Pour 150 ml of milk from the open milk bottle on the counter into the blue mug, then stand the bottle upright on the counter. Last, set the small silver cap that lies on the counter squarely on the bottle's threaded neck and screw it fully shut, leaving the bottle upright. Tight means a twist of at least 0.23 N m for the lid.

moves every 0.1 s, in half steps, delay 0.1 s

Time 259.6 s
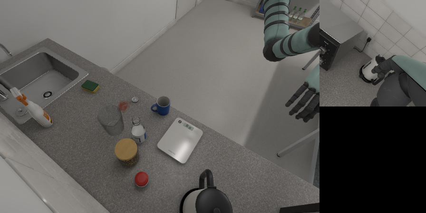C556 R618610328500600500444500417096t515488623i526605624m505606625r484606622l460602603e628617406

hold
B502496500
B508485500
B516471500
B522460500
B525454500
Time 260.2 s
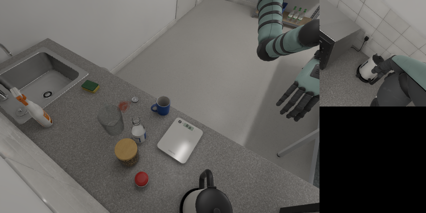C556 R606610329500600500444500417096t515488623i526605624m505606625r484606622l460602603e616617408

B524454500
B522459501
B517469501
B509482500
hold
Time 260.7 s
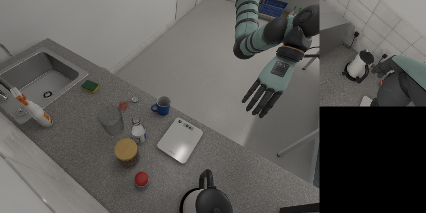C556 R583610331500600500444500417096t515488623i526605624m505606625r484606622l460602603e594617410

hold
hold
hold
hold
R499500497499500497500
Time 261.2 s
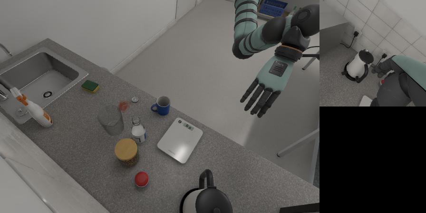C556 R584610331500600500444500417096t515488623i526605624m505606625r484606622l460602603e594617410

R501502494496502495500
R501502487490504490500
R501504482487504483500
R498504476482506478500
R495502472479510476500
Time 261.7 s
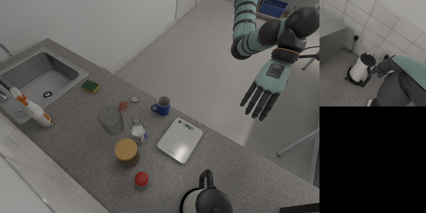C556 R585611326515598488441499420096t515488623i526605624m505606625r484606622l460602603e593620411

R489498471476512477500
R485496470475512476500
R479494472474514478500
R471492474474516481500
R465490477474516481500
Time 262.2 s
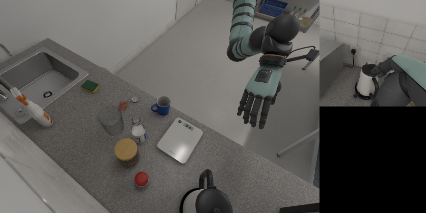C556 R579609317531587462430494429096t515488623i526605624m505606625r484606622l460602603e590625414

R463488481473518482500
R458490485475520483500
R449488489474520485500
R444488493474522485500e496522514
R439492497476524486500e502520513
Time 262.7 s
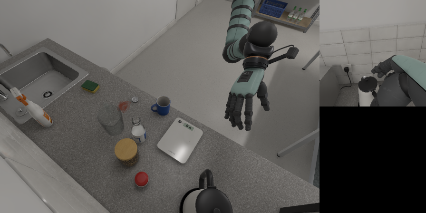C556 R568605313534572439418491444096t515488623i526605624m505606625r484606622l460602603e588630418

R436492502476524489500
R429494507475526490500
R428496514477528491500
R427498518479528492500
R427498523479530492500
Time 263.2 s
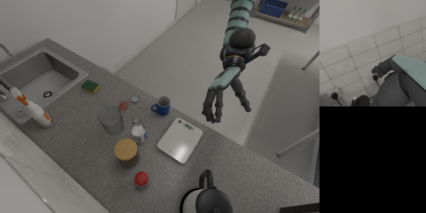C556 R549603315522553418406490468096t515488623i526605624m505606625r484606622l460602603e587636422

R426500529481530493500
R427504534482530494500
R426506540482532494500
R427510546484532495500
R428512553486534496500
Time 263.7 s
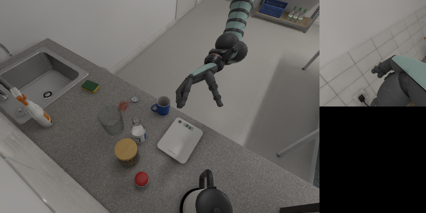C556 R527603325499537407400492498096t515488623i526605624m505606625r484606622l460602603e586640426

R429514558486534496500
R433518560488534497500
R436520567489534498500
R440522572489536498500
R443524575492536498500
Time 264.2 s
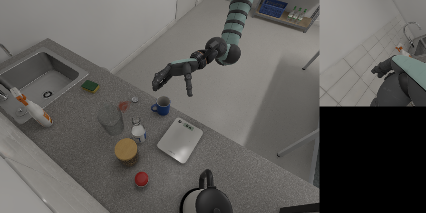C556 R507608343469526409405496531096t515488623i526605624m505606625r484606622l460602603e585645431

R450524575492534498500
R459524567494530499500
R470520556497524498500
R480512539498516499500
R487508523500510500500
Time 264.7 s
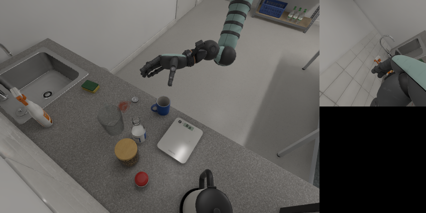C556 R496613360448523418416500554096t515488623i526605624m505606625r484606622l460602603e584648434

R495504509500506500500
hold
hold
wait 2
R500504500
R500514500e500514500
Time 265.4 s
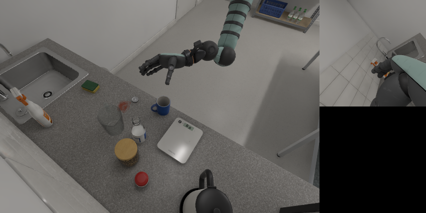C556 R496614362446523419417500556096t515488623i526605624m505606625r484606622l460602603e584648434

R500526500e498526499
R500534500e499536497
R500538500e500540500
R500548500e501544503
R500552500e501546505
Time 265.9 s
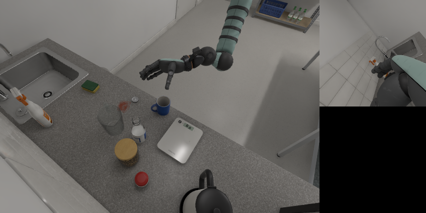C556 R496623362446523419417500556096t515488623i526605624m505606625r484606622l460602603e585658434

R500548500e501544503
R500540500e500542500
R500538500e500540500
R500538500e500538500
R500540500e500540500
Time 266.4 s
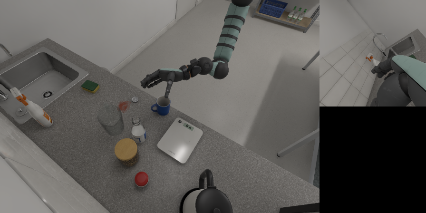C556 R496635362446522419417500556096t515488623i526605624m505606625r484606622l460602603e585669435

R500542500e500542500
R500540500e500542500
R500540500e500540500
R500538500e500540500
R500540500e500540500
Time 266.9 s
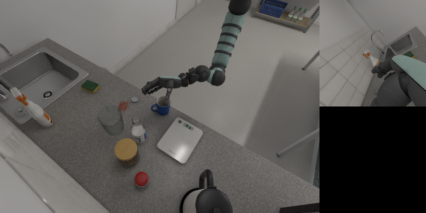C556 R496648362446523419417500556096t515488623i526605624m505606625r484606622l460602603e585681435

R500540500e500540500
R500538500e500540500
R500540500e500540500
R500540500e500540500
R500540500e500540500
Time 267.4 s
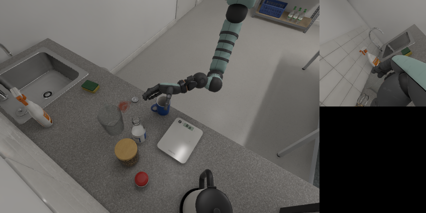C556 R496659362446523419417500556096t515488623i526605624m505606625r484606622l460602603e585692435

R500540500e500540500
R500538500e500540500
R500540500e500540500
R500536500e498538499
R500530500e499534495
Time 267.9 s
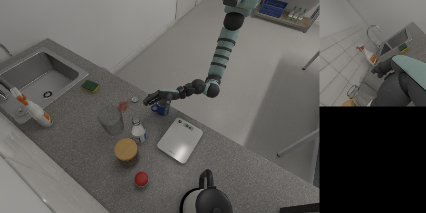C556 R496670362446523419417500556096t515488623i526605624m505606625r484606622l460602603e585703434

R500518500e499526495
R500508500
hold
hold
hold
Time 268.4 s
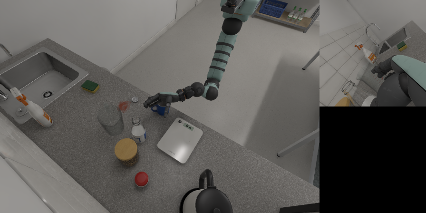C556 R496672362446522419417500556096t515488623i526605624m505606625r484606622l460602603e584706434

hold
R492502493
R482504487497500501500
R464504475494500503500
R449506464493500505500
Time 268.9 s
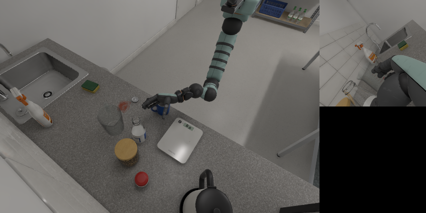C556 R490673357445519419417500556096t515488623i526605624m505606625r484606622l460602603e582705433

R436512454492500507500
R432522447489498507500
R439540446489498507500
R452554451490500506500
R467560458493500505500
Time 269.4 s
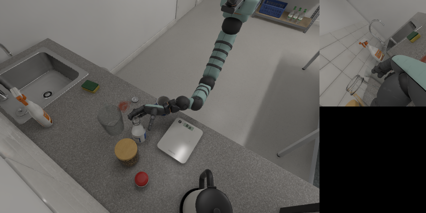C556 R475680345445509417417500555096t515488623i526605624m505606625r484606622l460602603e574698430

R473558463494500503500
R479552472496500502500
R485544478496500502500
R490534485
R494524490
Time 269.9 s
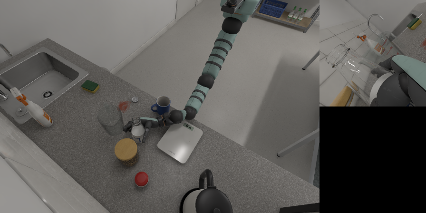C556 R469693337444504417417500556096t515487623i526606624m505606625r484606622l460602603e570689425

R497514494
R499506497
hold
Rm500498500r500498500
Rm500495500r500495500
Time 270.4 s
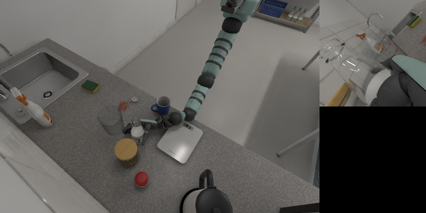C556 R469695337445504417417500556096t516487623i526606624m505606625r484606622l460602603e569687424

Rm500495500
Rm500495500r500495500
Rm500495500r500495500
Rm500495500r500495500
Rm500495500r500495500
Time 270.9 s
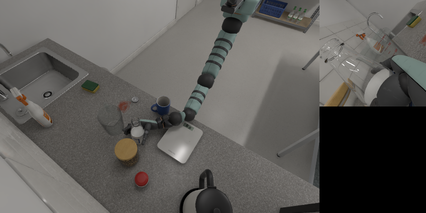C556 R469695337445505417417500556096t515487623i526606624m505597625r485597622l460602603e569687425

Rm500495500r500495500
Rm500495500r500495500
Rm500495500r500495500
Rm500495500r500495500
Rm500495500r500495500
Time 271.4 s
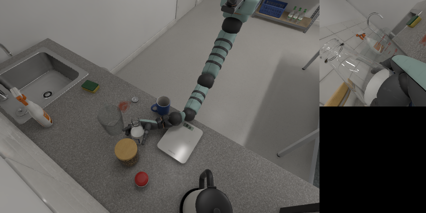C556 R469695337445504417417500556095t515488623i526606624m505589625r485589622l460602603e569687425

Rm500495500r500495500
Rm500495500r500495500
Rm500495500r500495500
Rm500495500r500495500
Rm500495500r500495500
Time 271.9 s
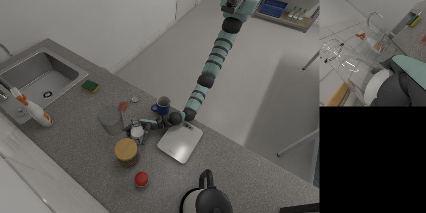C556 R469695337445504417417500555091t515488623i526606624m505581625r486580622l460602603e569687425

Rm500495500r500495500
Rm500495500r500495500
Rm500495500r500495500
Rm500495500r500495500
Rm500495500r500495500
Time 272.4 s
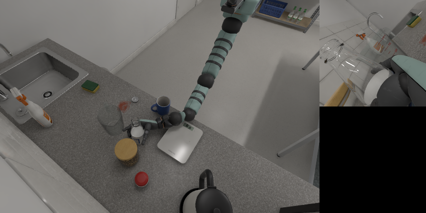C556 R469695337445504417417500556087t515488623i526606624m505573625r487574622l460602603e569687425

Rm500495500r500500499
Rm500495500r500501500
Rm500495500
Rm500495500
Rm500495500
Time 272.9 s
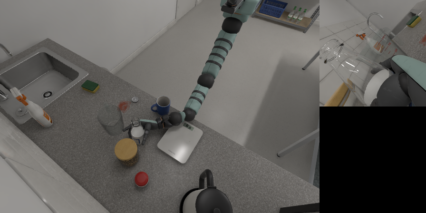C556 R469695337445504417417500556083t515487623i526606624m505566626r487574622l460602603e569687425

Rt500513503i500496501m500499499r499507500
Rt500528505i499489504m500496498l500499501
Rt501540503i499482504m500492496
Rt501535500i499483503m500487494r500501500l500499501
Rm500484493r500496499
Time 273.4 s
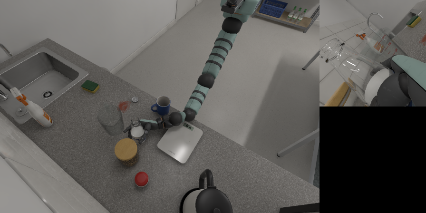C556 R470695337444504417417500556060t516507627i525598626m505567625r486581622l460602603e570687424

Rm500485494l500498501
Rt500524499i499487502m500486495r500499500l500497502
Ri500488502r500503501l500497502
hold
R499492502
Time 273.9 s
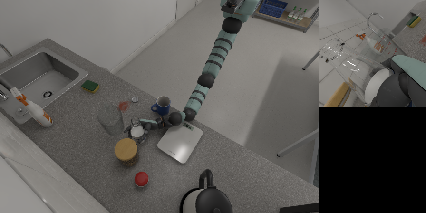C556 R469695337444504417417500556057t516509626i525595627m505566625r486580622l461600605e569687424

R500480500t499524499i500488502r500499500l500497502
R498458499
R498436496
R500418500i500488502r500501500l499500500
R506412506
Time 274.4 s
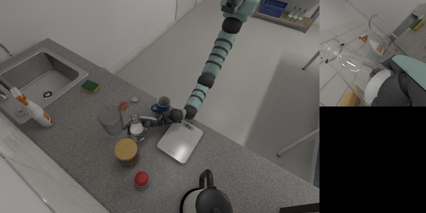C556 R469683337444504417417500556057t514509626i525596627m505566625r486579622l461599605e570688425

R507420508
R505436507i500488502m500488496r500499500l499498501
R503456506i500488502r500498499l499497501
R501472503i500488502l499497501
R500486500t502524500i500487502r500501500l499499500
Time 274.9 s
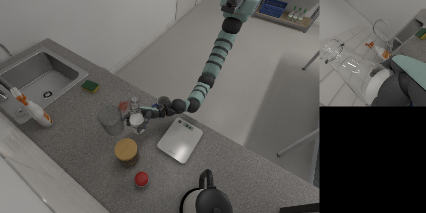C556 R471668339445504417417500555057t513509626i525596627m505566625r486578621l461599605e570688425

Ri500487502r500503501l498501500
Ri500488502r500502500l501485505
Ri500488502r500498500l498498501
R499498502503500499500t503525500i500488502r500496499l498499501
R499496509504498500500i500487502r500498500l499491503
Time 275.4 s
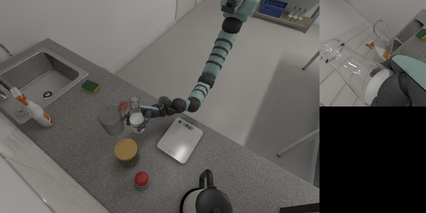C556 R471668339445504417417500555059t515507626i525596627m505566625r486578621l461598605e570688425

R500492521503494502500i500487502r500503500l497500500
R501488542507488504500i500487502l498497501
R505486563510482506500t499526499i500488502m500489496l498498501
R507484585515476511500i500488502r500496500l497499500
R509486600517472514500i500488502l497501499
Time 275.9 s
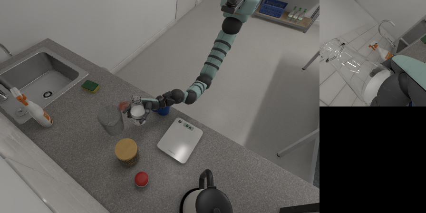C556 R473665353456508411410492544058t516508626i525596627m505565625r486580621l461597606e569703438

R511490605519472515500i500487502r500498500l497501499
R514498603521474516500i501487502m500489496r500503500l496503498
R516506597521474516500i501487502l499487504
R517516595522474517500t502523500i501489502m500490497l503486505
R514520591524476518500t502524500i501488502m500489497r500498500
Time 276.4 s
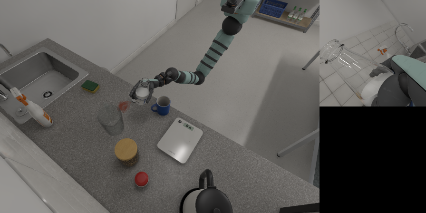C556 R478668383478522405406469515058t516507626i525596627m505565626r486580621l463590608e566718465

R514524584524478518500i500486502m500488496r500497500l500495501
R512524571525480521500i500485502r500498500l500497501
R510526559526484522500i501486502m500489496r500502500l499497501
R506524542525488524500i501488502r500503500l499497501
R500524528524492526500i501489502l499497501
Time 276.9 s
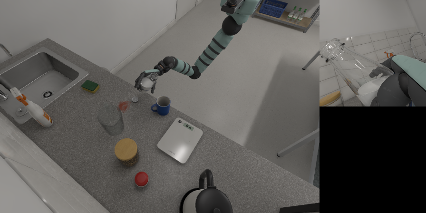C556 R482675400484539409415448493059t516506626i525596627m505565626r486580621l463590608e564721481

R496522514525494528500i501487502r500498500l499497501
R497522505525498528500i501485502m500490496r500496500l499497501
R497520501523500525500t500526499i501484502r500498500l498497501
R497520501520500521500i501487502m500490497r500503500l498497501
R497516501517500519500i502490502l498497501
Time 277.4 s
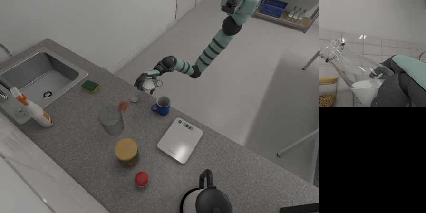C556 R481682401475551418428434480057t516507626i525593627m505565626r486578621l463591608e566722482

R497516501515500518500i502490502l498497501
R500516500513500517500i501486502m500491497r500497500l497497501
R499518502513500514500i501484502m500492497r500495500l497498500
R499518502513500514500i501484502r500497500l497498500
R497516501513500514500i502489501r500503500l497497501
